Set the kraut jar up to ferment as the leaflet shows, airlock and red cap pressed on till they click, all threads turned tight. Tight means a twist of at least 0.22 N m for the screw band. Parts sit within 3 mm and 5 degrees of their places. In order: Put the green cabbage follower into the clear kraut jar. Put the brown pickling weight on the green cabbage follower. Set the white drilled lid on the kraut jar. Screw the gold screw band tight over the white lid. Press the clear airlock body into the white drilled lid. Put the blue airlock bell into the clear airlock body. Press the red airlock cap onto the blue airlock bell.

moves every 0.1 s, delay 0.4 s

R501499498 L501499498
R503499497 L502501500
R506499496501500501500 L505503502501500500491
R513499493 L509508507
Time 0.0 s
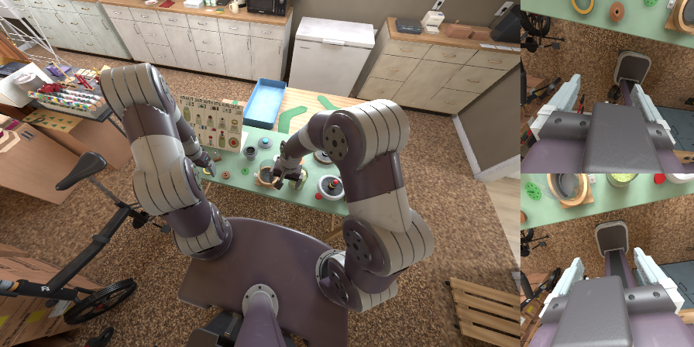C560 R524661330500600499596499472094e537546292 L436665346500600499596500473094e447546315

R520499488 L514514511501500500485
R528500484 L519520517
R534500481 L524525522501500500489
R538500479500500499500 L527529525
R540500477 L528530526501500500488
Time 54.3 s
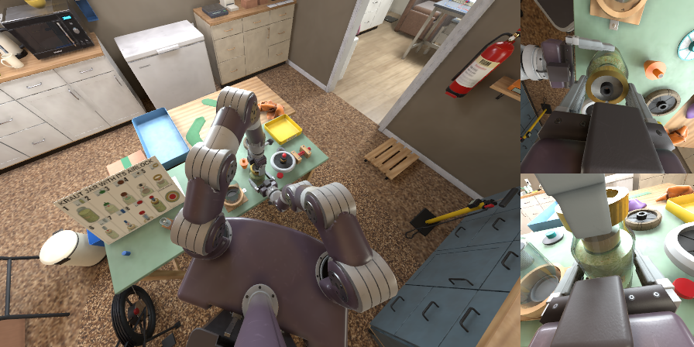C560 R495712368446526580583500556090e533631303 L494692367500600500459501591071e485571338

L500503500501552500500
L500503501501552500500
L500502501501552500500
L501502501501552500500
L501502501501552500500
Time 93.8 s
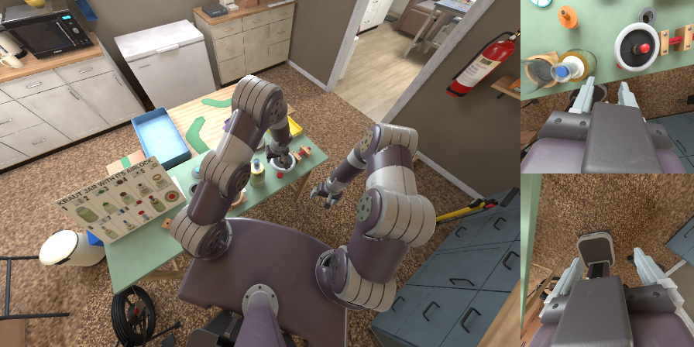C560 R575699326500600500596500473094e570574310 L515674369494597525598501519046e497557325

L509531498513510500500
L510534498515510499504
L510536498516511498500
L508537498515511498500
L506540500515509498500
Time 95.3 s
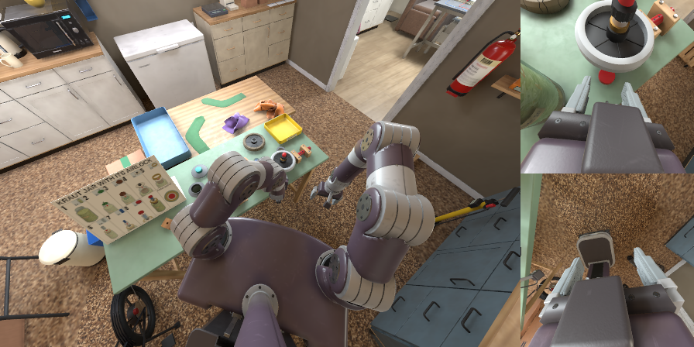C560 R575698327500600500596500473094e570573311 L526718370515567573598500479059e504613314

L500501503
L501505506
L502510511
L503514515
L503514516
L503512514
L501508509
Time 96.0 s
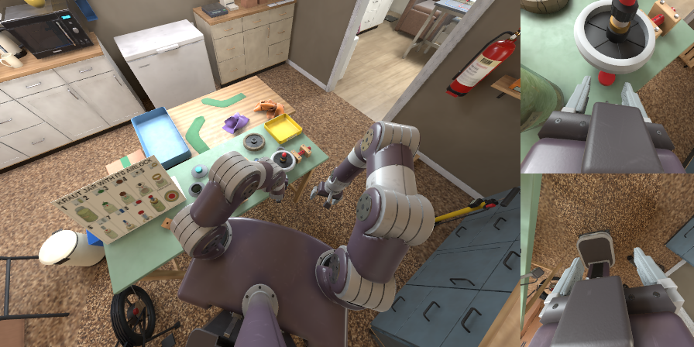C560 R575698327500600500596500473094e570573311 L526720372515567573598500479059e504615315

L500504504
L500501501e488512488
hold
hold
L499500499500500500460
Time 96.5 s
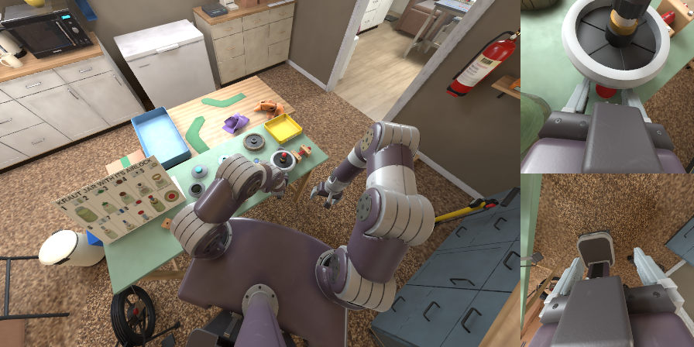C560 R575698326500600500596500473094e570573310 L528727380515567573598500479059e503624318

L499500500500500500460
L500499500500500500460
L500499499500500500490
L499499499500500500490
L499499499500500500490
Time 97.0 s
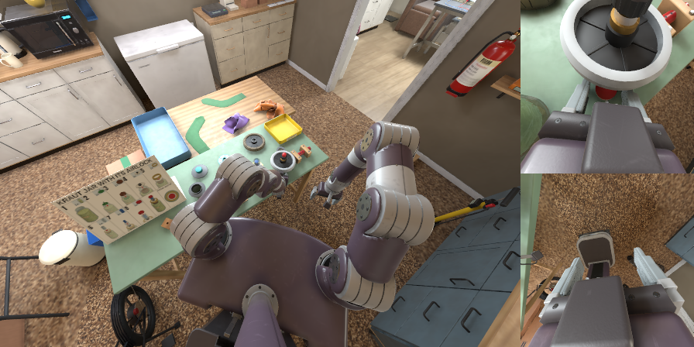C560 R575699327500600500596500473094e570573311 L528728381515567573598500479047e500627315

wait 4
L499498496
L499497492
L500497485e498499489
L500498480
L500499479
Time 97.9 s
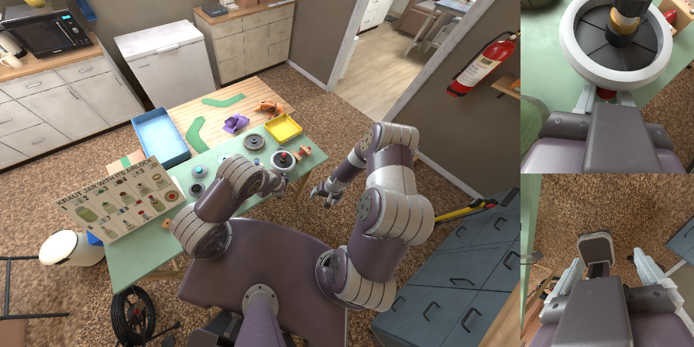C560 R575699327500600500596500473094e570573311 L528728381515567573598500479039e500627315

L500501480
L500501487e498503491
L499501494500500500517e496505493
L499501497
hold
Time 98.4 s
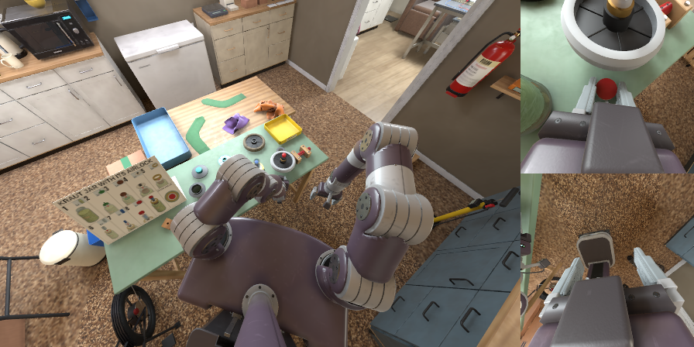C560 R575700327500600500596500473094e570574311 L529728372515567573598500479039e500626310

hold
hold
L500499499498500500500
L500499499495500501500
L499499500491500502500
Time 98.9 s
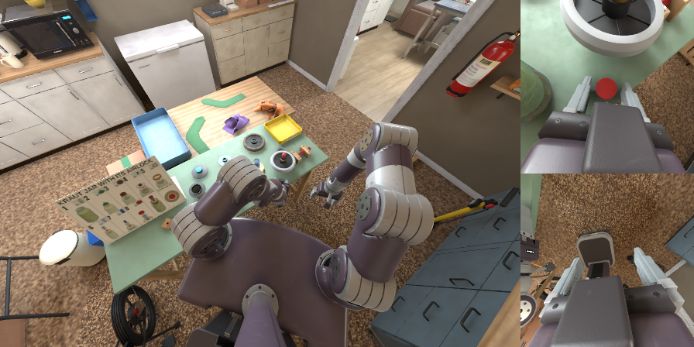C560 R575699327500600500596500473094e570574311 L529729369515567573598500479056e499627307

L499499500487500503500
L499500499484500503500
L499499499483500503500
L499499500483500503500
L499501499484500504500
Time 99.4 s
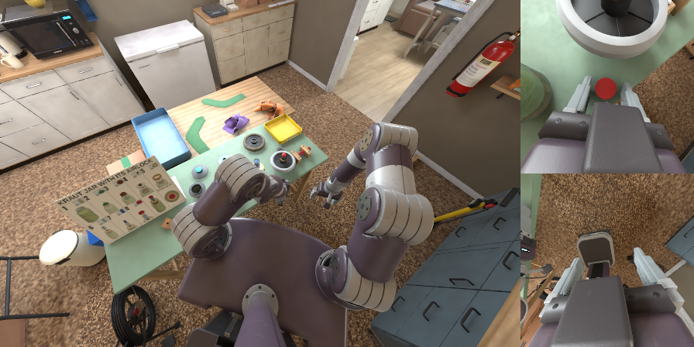C560 R575699327500600500596500473094e570574311 L529729369513577563598501479056e500622310

L499501498485500504500
L499500498486500503500
L500500500488500502500
L499500500490500502500
L498499498493500501500
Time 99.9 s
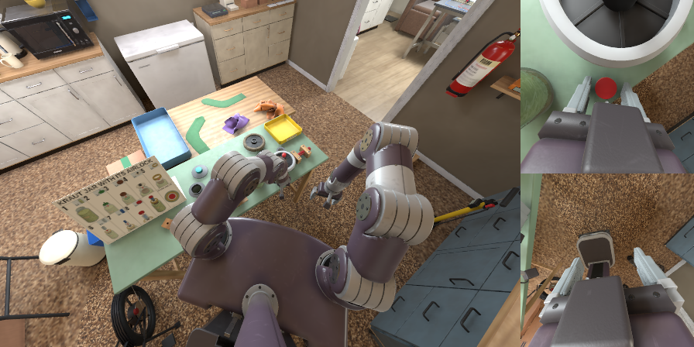C560 R575699327500600500596500473094e570574311 L529729369508592539598501479056e505614321

L498498497496500500500
L499498499498500500500
L498499500497500502500
L499500499494500502500
L500501498492500501500
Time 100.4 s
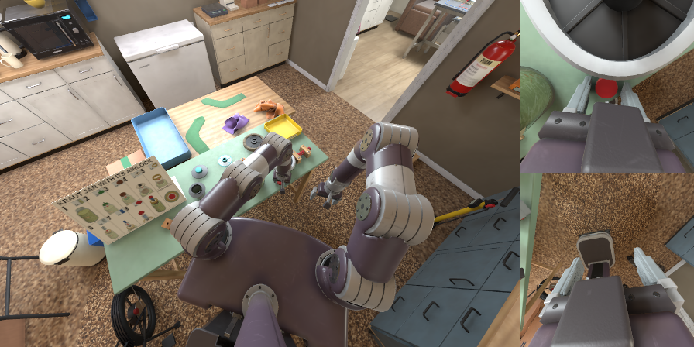C560 R575699326500600500596500473094e570574311 L529730368505598522598500479056e511609335

L500500498492500501500
L500500498493500501500
L501500498494501500500
hold
L499499499499500500500
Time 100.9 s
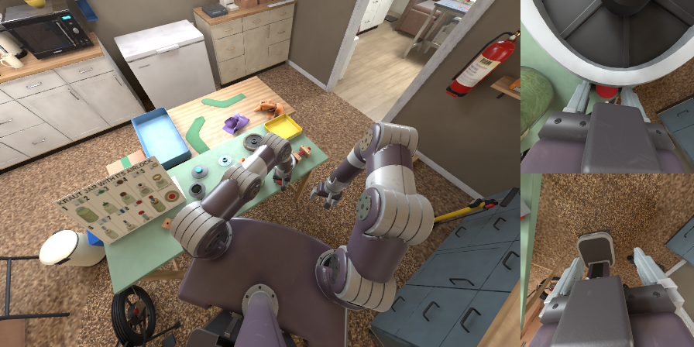C560 R575699326500600500596500473094e570574311 L528731368502599512598501480056e510610336

hold
hold
L498499499500500500490
L498499499500500500460
L498499500500500500460
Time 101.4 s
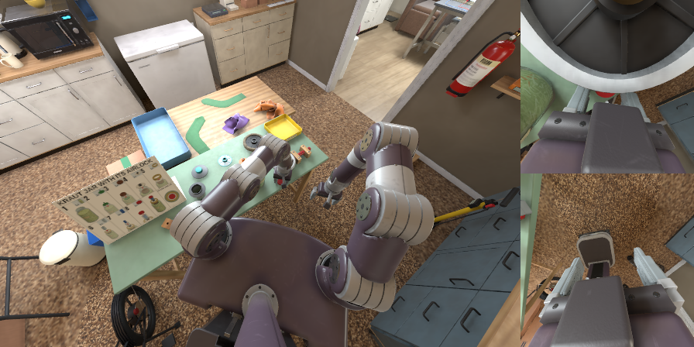C560 R575699326500600500596500473094e570574311 L529731368501600504598500479056e508612337

L498500500500500500490
L499500499501500500490
L499499499501500500490
hold
hold
L498497498
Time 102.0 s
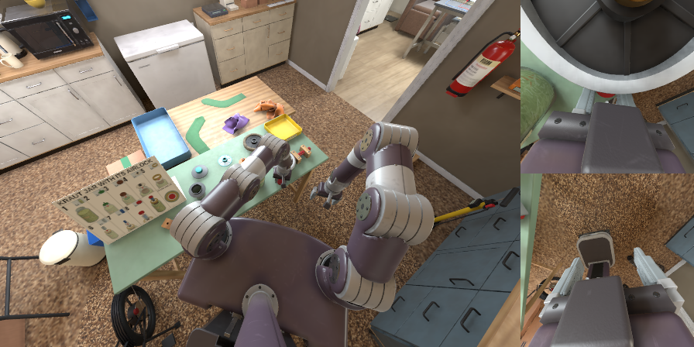C560 R575699326500600500596500473094e570574311 L528731368501600504598500479039e508612337

L496494498
L493487498
L490479497
L489469495
L490460496
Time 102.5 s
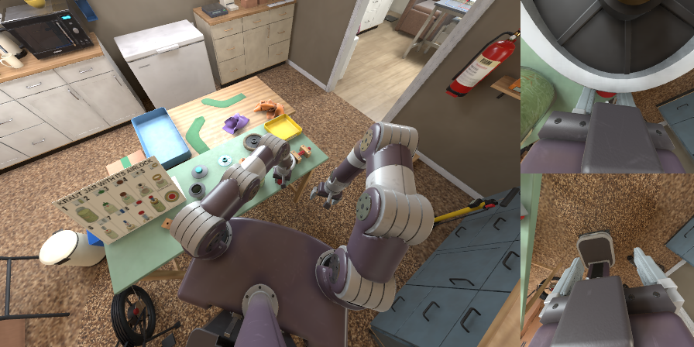C560 R575699326500600500596500473094e570574311 L528730368501600505598500479039e508612337

L491455496
L492452496
L489451497
L486451498
L483452497
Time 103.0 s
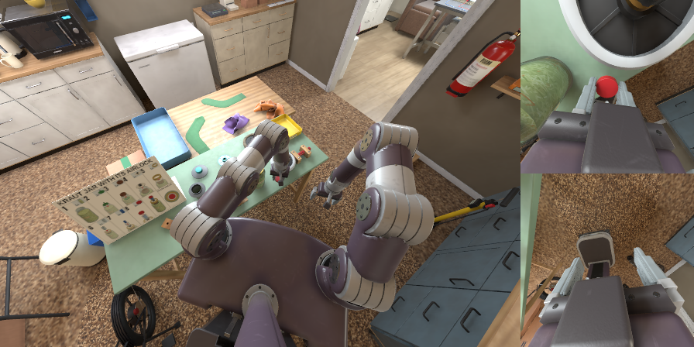C560 R575699326500600500596500473094e570574311 L523714366501600506598500479039e505591337

L481453497
L481453498
L480454497
L476458497
L472464498
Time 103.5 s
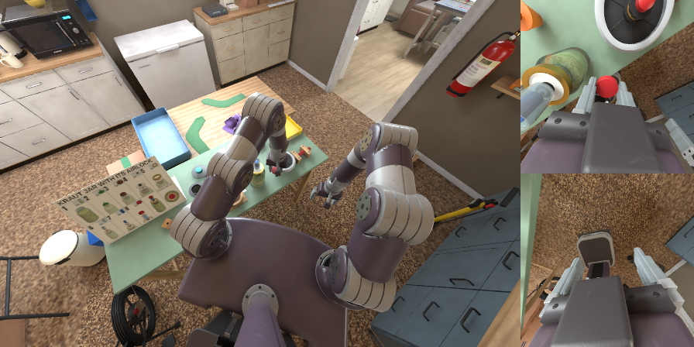C560 R575699326500600500596500473094e570574311 L517690365501600506598500479039e499571333

L469475499
L468486499
L475498500
L483507500
L491508501
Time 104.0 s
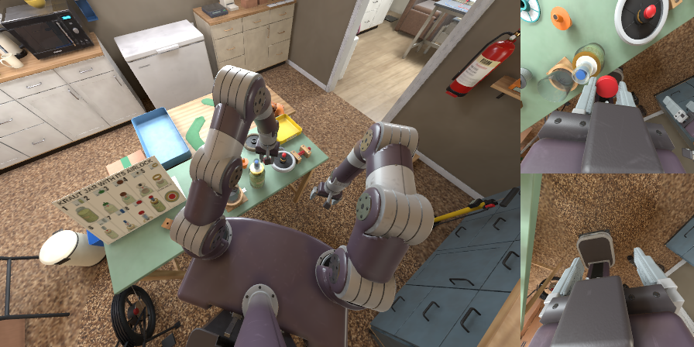C560 R575699327500600500596500473094e570574311 L505667364501600505598500479039e487552325

L496505500
L498502499
hold
hold
hold
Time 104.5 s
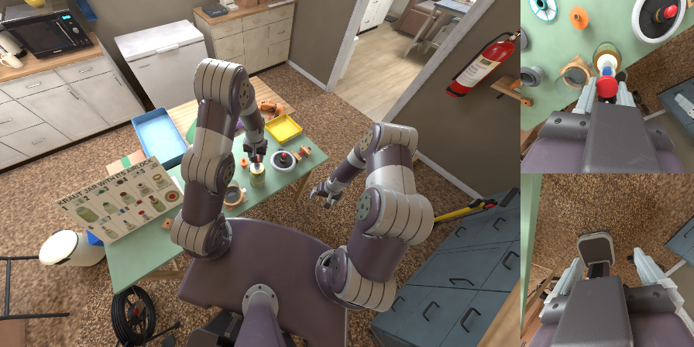C560 R575699327500600500596500473094e571574311 L493667364501600505598500479039e481550326

hold
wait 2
L500501500
L500503501
L501507504
L502510505
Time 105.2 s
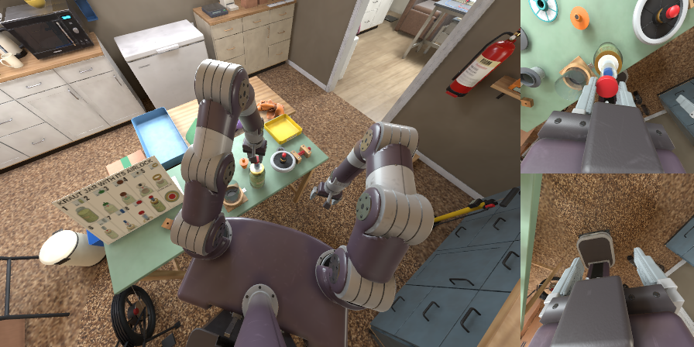C560 R575699327500600500596500473094e570574311 L493667364501600505598500479039e481550326

L501512503
L500511501
L500507499
L500503499
L499502499
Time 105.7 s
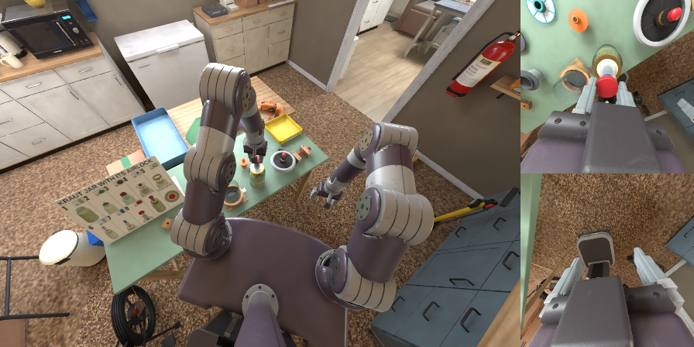C560 R575699327500600500596500473094e571574311 L494671366501600505598500479039e482553329

hold
hold
hold
L499500498
L499501498
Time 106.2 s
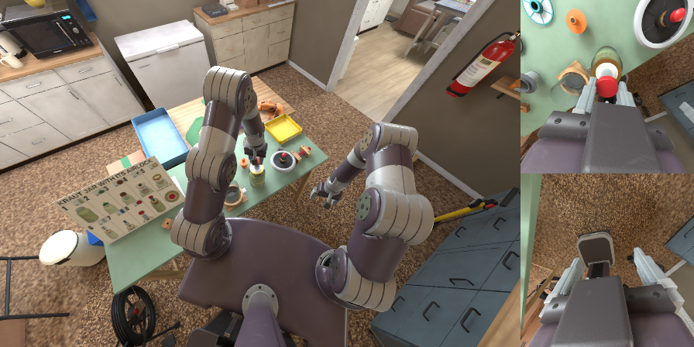C560 R575699326500600500596500473094e570574311 L494674367501600505598500479039e482556331

L499503498
L499506499
L499508499
L499509498
L499510498
hold
L499508498
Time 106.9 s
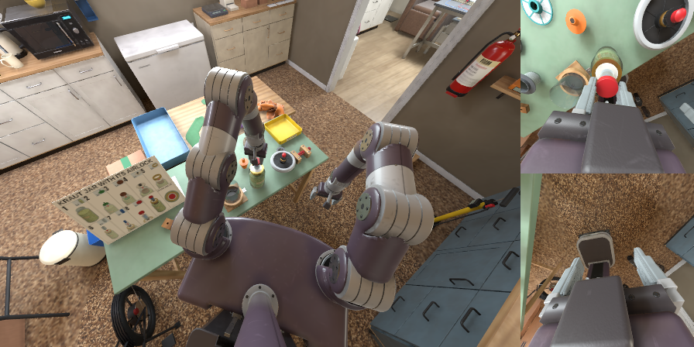C560 R575699327500600500596500473094e570574311 L494675367501600505598500479039e482556332

hold
hold
hold
L499506498
L499505498
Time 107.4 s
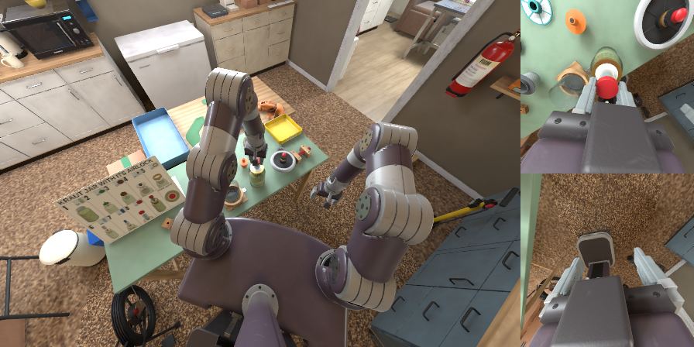C560 R575699327500600500596500473094e571574312 L494676368501600505598500479039e483557333

L499502498
L499500498
L499498498
hold
L499497498
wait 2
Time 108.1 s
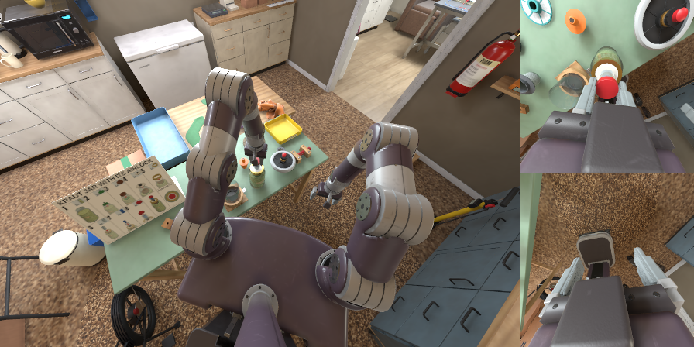C560 R575699327500600500596500473094e570574311 L494676367501600505598500479039e482557332

L499497498500500500516
hold
hold
L500500499
hold
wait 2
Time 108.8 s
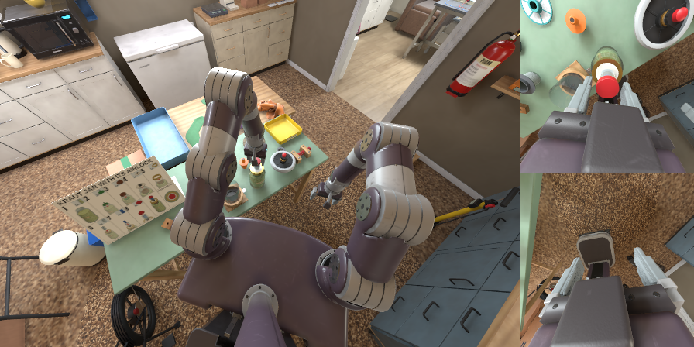C560 R575699326500600500596500473094e570574311 L494675366501600505598500479055e482556331

hold
L499496498
L499493498
L499488498
L499481496
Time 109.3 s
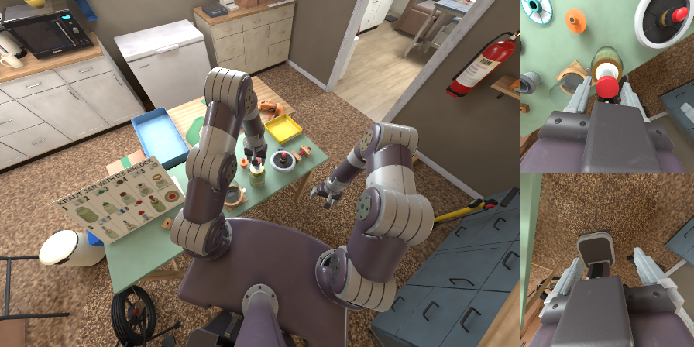C560 R575699326500600500596500473094e570574311 L494676367501600505598500479055e482557332

L497475489
L494473482
L490477473
L488482467
L489487468
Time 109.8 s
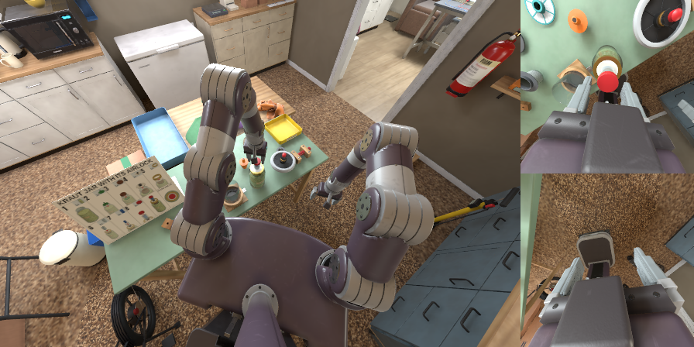C560 R575699326500600500596500473094e570574311 L493670366501600505598500479055e481553329

L491490474
L494493482
L496496489
L498498494
hold
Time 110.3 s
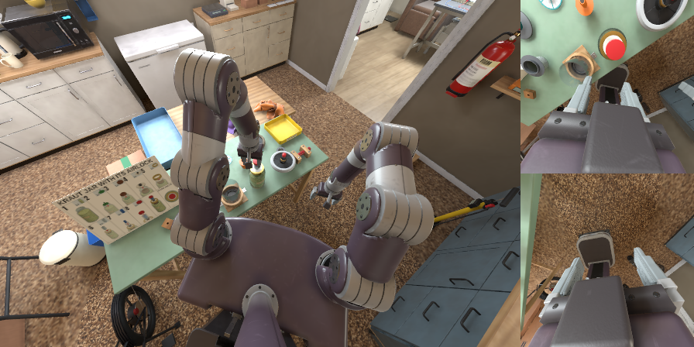C560 R575699327500600500596500473094e571574311 L489659352501600506598500479055e477541316

hold
hold
hold
hold
hold
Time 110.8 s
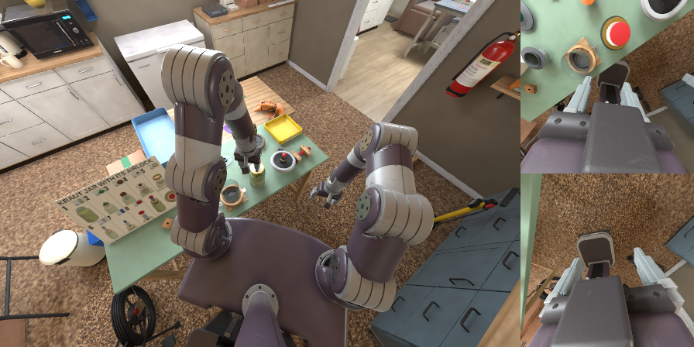C560 R575699327500600500596500473094e571574311 L487657347501600505598500479055e476538312

hold
hold
hold
hold
hold
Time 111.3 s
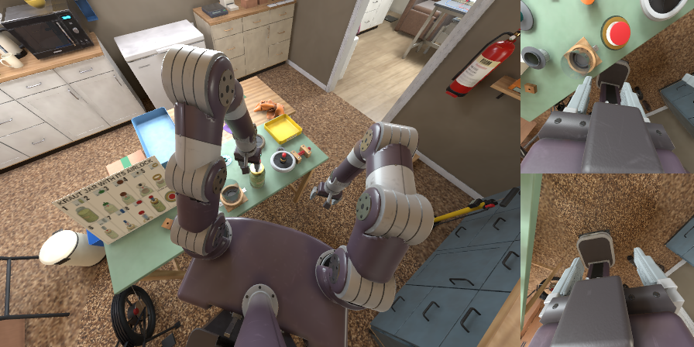C560 R575699327500600500596500473094e571574311 L487657347501600505598500479055e476538312

hold
hold
hold
hold
hold
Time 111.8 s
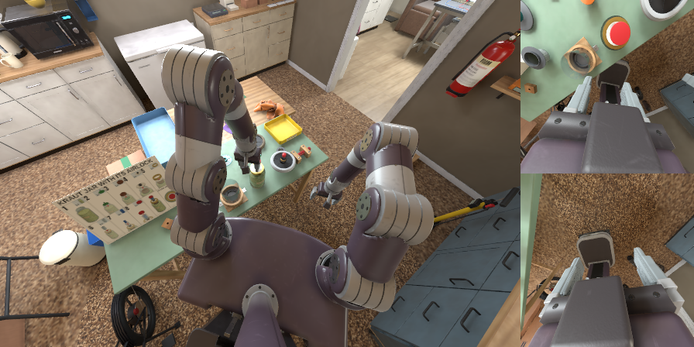C560 R575699327500600500596500473094e571574311 L487657347501600505598500479055e476538312

done
